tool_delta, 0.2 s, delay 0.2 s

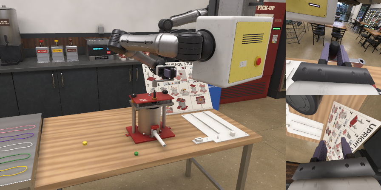R 139 201 1411, 0 100 0, -77 0 63, 42. L 156 269 1132, 35 0 -94, -94 0 -35, 24. Base. Camera 631, 0 33 95, 100 -1 0

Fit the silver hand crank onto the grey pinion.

R500500500 L491498498500500500487 B500500500
